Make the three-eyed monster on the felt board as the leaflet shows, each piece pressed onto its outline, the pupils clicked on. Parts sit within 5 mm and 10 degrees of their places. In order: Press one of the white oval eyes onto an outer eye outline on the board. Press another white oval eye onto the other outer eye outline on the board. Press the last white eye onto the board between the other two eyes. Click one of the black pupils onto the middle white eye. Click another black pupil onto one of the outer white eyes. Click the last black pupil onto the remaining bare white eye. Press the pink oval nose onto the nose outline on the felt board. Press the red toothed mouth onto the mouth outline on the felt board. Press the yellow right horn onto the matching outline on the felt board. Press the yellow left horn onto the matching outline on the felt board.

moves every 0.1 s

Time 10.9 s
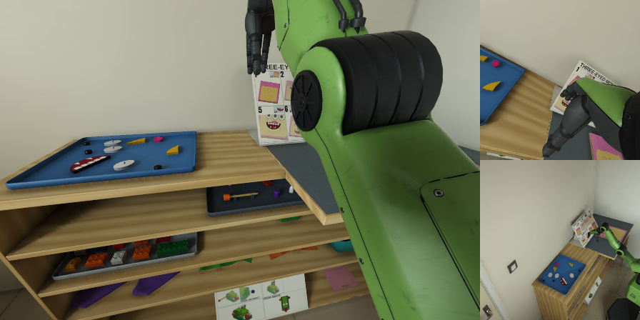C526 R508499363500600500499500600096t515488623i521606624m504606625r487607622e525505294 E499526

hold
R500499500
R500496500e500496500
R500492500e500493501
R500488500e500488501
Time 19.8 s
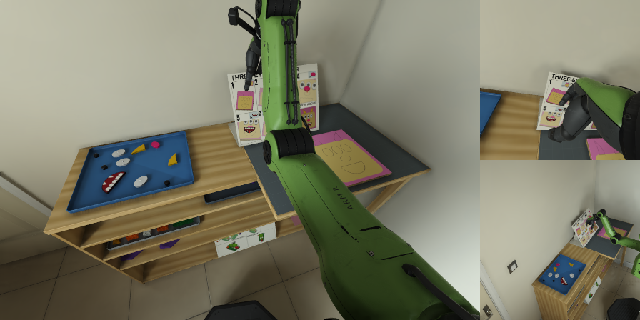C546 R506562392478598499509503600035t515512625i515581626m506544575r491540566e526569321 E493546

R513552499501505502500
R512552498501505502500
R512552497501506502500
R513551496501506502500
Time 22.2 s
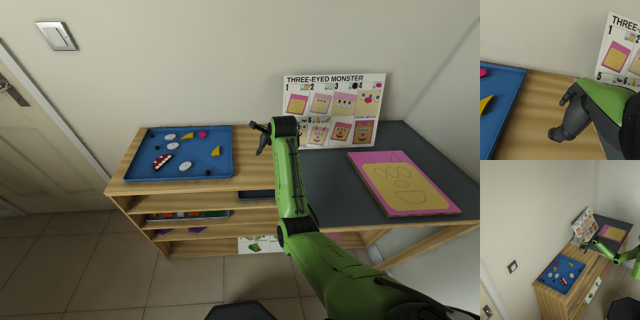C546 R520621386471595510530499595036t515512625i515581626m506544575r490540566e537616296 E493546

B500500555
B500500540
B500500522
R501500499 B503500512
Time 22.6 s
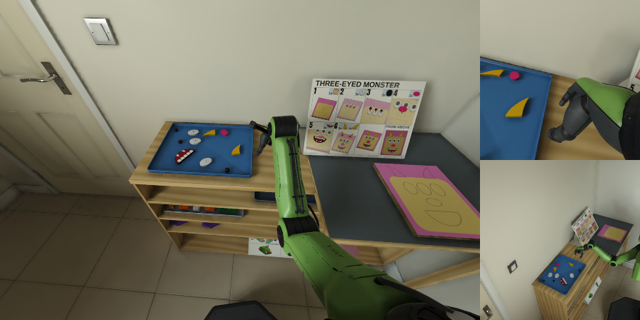C546 R520621386471595510530499595036t515512625i515581626m506544575r490540566e537616296 E493546

R502500499 B511500517
R500500500 B522501533
B533501551
R497502503 B540502562
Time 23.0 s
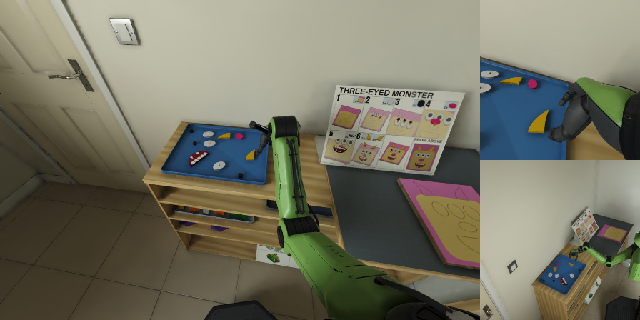C546 R520621386471595511530499595036t515512625i515581626m506544575r490540566e538616293 E493546

R498501502 B543503567
B542503567
B538502558
B530501544
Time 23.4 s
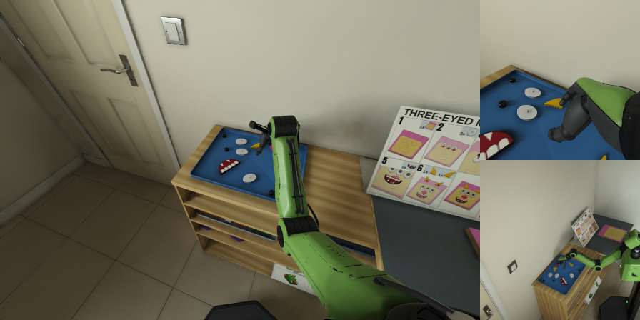C546 R520621386471595510530499595036t515512625i515581626m506544575r490540566e538616294 E493546

B518501527
R501498497
R502498497
hold
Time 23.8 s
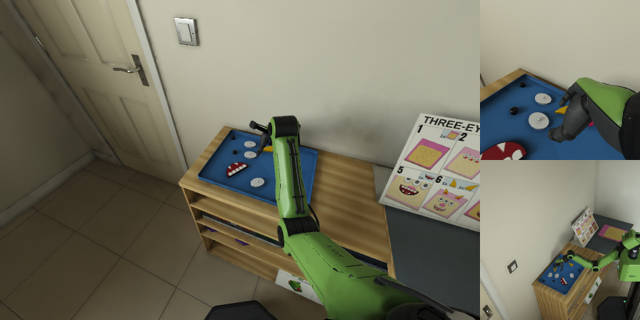C546 R521621386471595510530499595036t515512625i515581626m506544575r490540566e537616297 E493546

hold
R499501501
hold
hold
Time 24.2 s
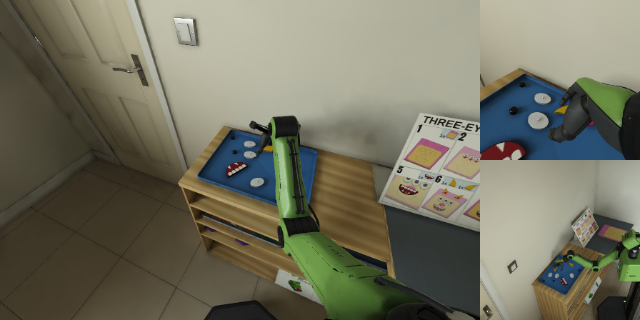C546 R521621386471595510530499595036t515512625i515581626m506544575r490540566e537616296 E493546

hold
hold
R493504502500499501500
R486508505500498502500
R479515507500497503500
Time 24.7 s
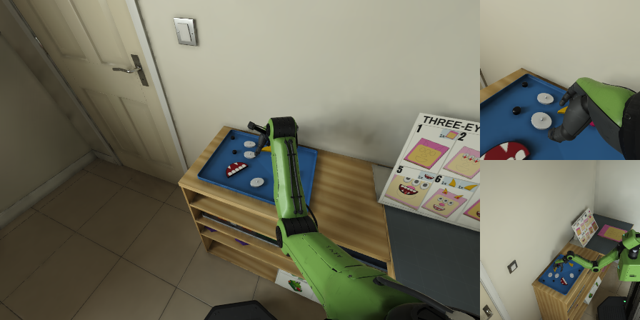C546 R518623387470595510529499596036t515512625i515581626m506544575r490540566e535616296 E493546

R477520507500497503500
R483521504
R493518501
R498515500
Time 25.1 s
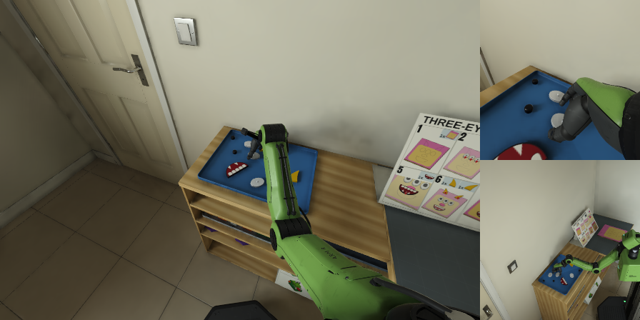C546 R511630388467594509526500597036t515512625i515581626m506544575r490540566e532617295 E493546

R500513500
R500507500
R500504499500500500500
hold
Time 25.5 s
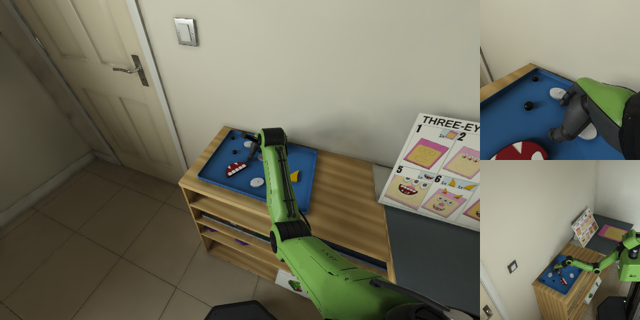C546 R511633389467594509526500597036t515512624i515581626m506544575r490540566e532618294 E493546

hold
R500496500
R501488500
R505481500501501500500
R510482498501502499500
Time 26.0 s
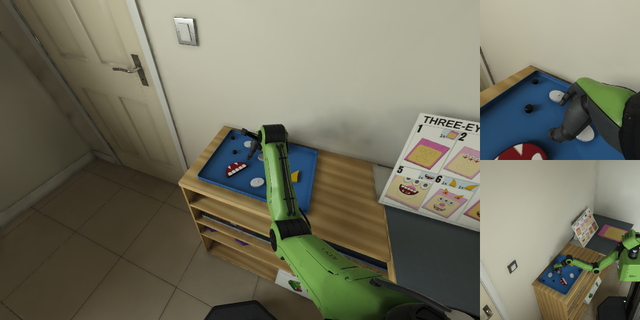C546 R512629388467594509527500596036t515512625i515581626m506544575r490540566e532617295 E493546

R513484497500502498500
R513485497500501498500
R513485496500501498500
R511487496500501498500
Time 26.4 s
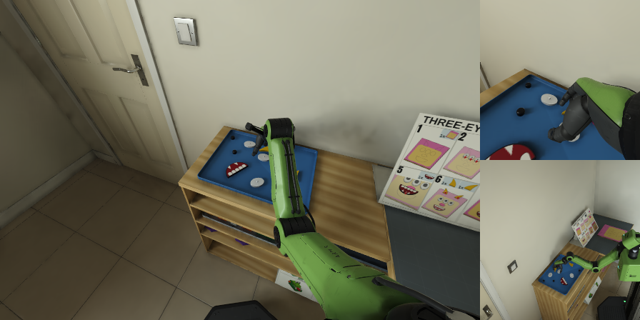C546 R517623387469595510529499596036t515512625i515581626m506544575r490540566e535616296 E493546

R507491497500501499500
hold
R501500500
hold
hold
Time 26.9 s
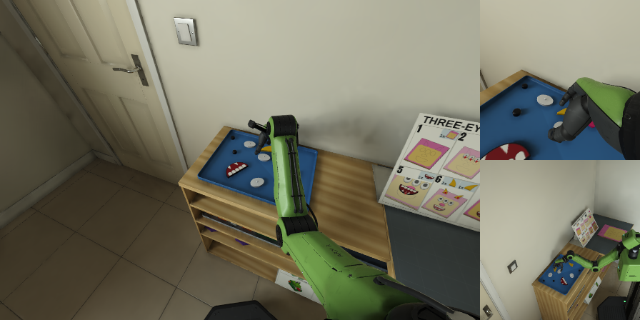C546 R519620386470595511530499596036t515512625i515581626m506544575r490540566e536616297 E493546

hold
R506499498500501499500
R513499495499502498500
R522499491498503496500
R527499489498503495500
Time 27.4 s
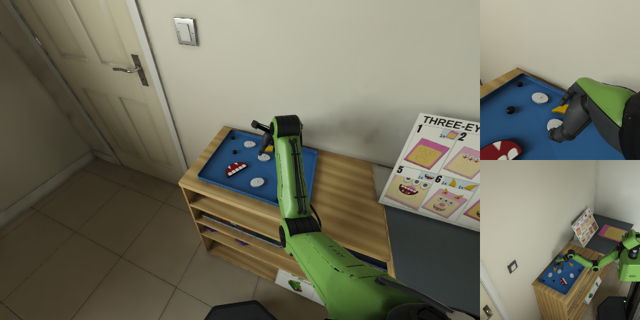C546 R524620384473596510532499595036t515512625i515581626m506544575r490540566e539616296 E493546

R525499490499503496500
R518501492499502497500
R509502495
R503500498
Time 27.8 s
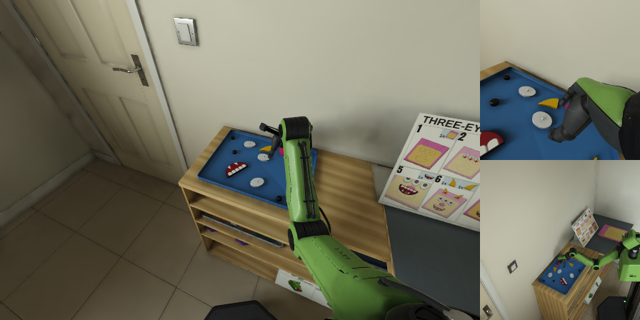C546 R532620381478597510535499594036t515512625i515581626m506544575r490540566e543618295 E493546

R501499500500500500500
hold
R500500500
hold
R497503501
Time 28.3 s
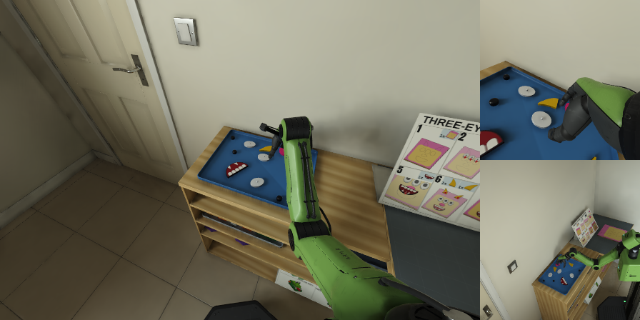C546 R532620381478597510535499594036t515512625i515581626m506544575r490540566e544618295 E493546

R492507504500499502500
R487513507500499503500
R484520508500499503500
R486523507500499503500
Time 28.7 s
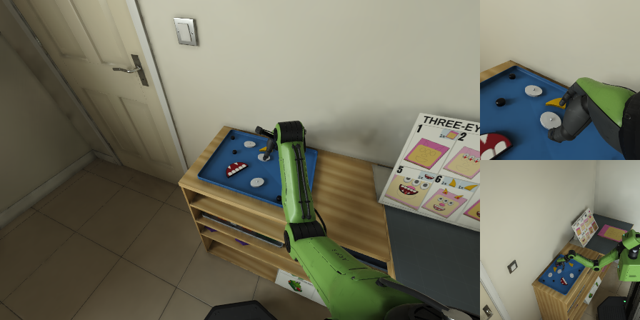C546 R527627384474596509533500594036t515512625i515581626m506544575r490540566e541618294 E493546

R492520503
R497516501
R500513500
R500509500
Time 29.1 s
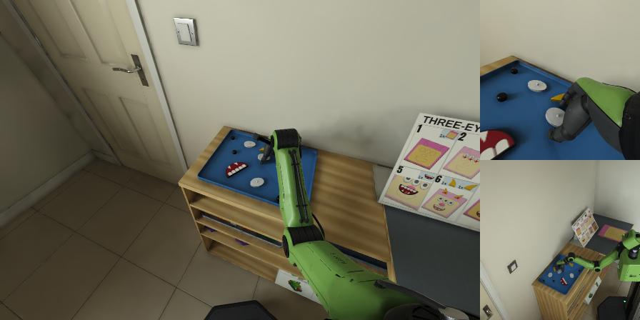C546 R525633384473596509533500594036t515512625i515581626m506544575r490540566e540620292 E493546

hold
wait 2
R500502500t500505500i500496500
R500501500i500495500
hold
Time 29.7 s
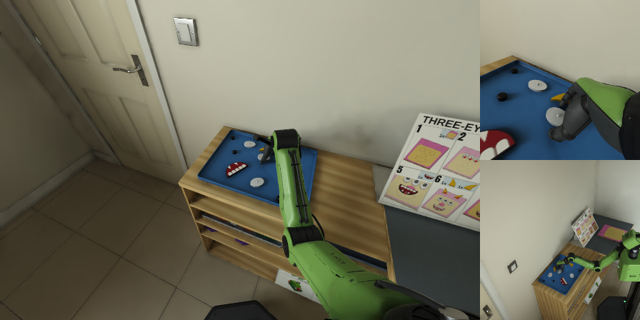C546 R525633384473596509533500594032t515514625i515579626m506544575r490540566e540620292 E493546

Rt500505500i500495500
Ri500495500
Rt500504500i500494500
Rt500504500i500494500
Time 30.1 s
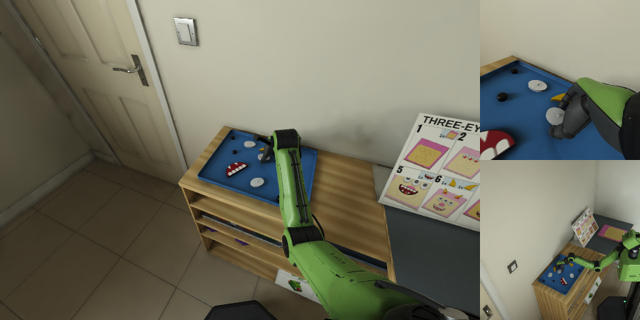C546 R525633384473596509533500594027t516517625i515574626m506544575r490540566e540620292 E493546

Rt499505500i499494500
Rt499505500i500494500
Rt499501499i500497499
Rt500505499i501493498m500500498r500500498
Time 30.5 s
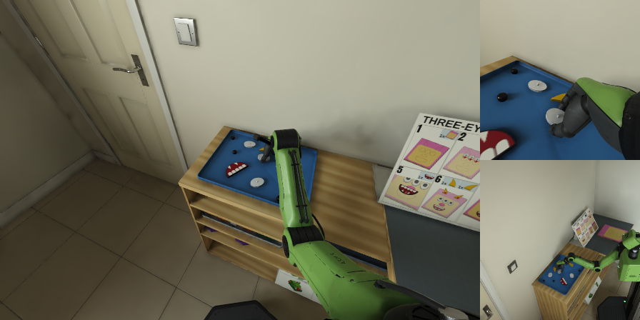C546 R525633385473596509533500594022t515520625i515570626m506544575r490540566e540620292 E493546

Rt500506499m500500497r500500497
Rm500500497
R500500500m500500497r500500497
Rm500500497r500500497
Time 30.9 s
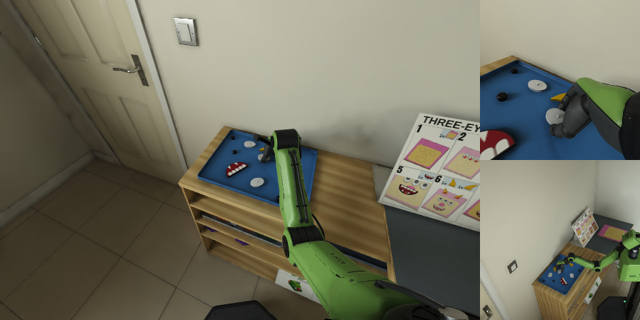C546 R525633384473596509533500594021t516520624i515569625m506544571r491540563e540620292 E493546

R500499500
R500492500m500500497r500501498
R501483499i500495499m500500497
R506471497501502500500t500505499i500496499m500500498r499501499
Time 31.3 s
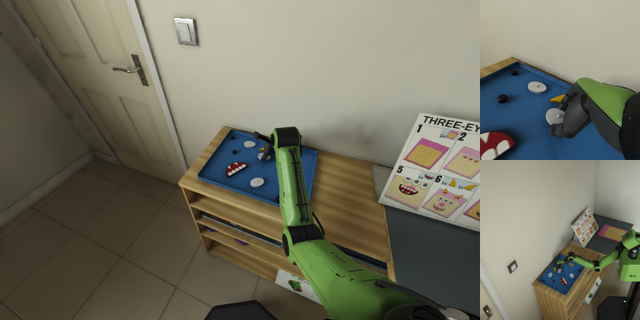C546 R525630384473596509533500594022t515520625i515569625m506544567r490541560e540619293 E493546

R512465494501504500500
R521464489501506499500m500500501
R529468484501509499500
R534472479501511499500
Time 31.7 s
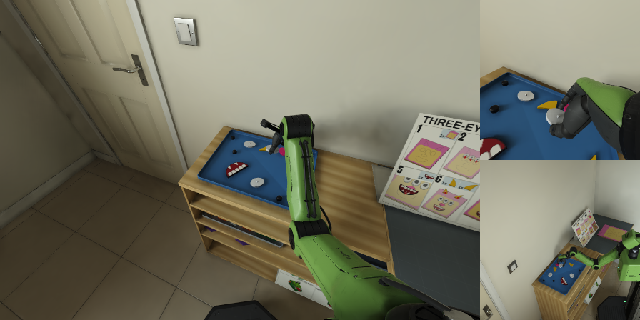C546 R533616380475596513541498591022t515520624i515569625m506544567r490541560e545617295 E493546

R535475477501512499500
R536477475502513498500
R536480473503513498500
R534485470504512498500t501506499i501494499
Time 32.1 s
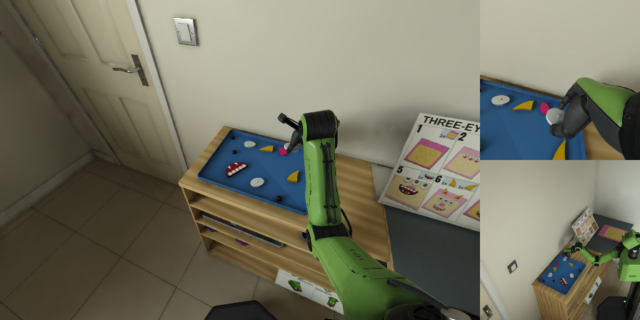C546 R546607372479596520555495584022t515520624i515569625m506544568r490541560e557617293 E493546

R530490469505512498500
R522495473504509498500m500500499
R515499480503506498500t500506499r500501499
R507501489502503499500
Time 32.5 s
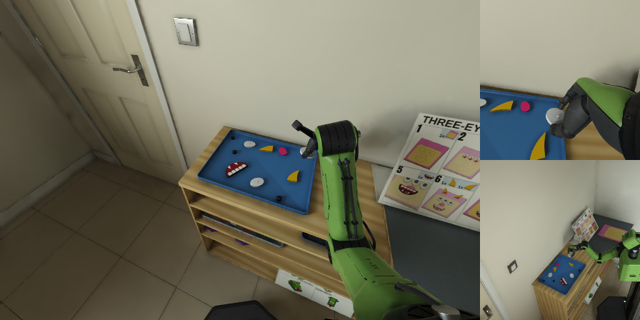C546 R558603360485595529567488574021t516520624i515569625m506544567r490541560e567619286 E493546

Rt500504499i501495499
R500500500m500500501r500499501
R500500501499500500500t500504500
Rt500505500
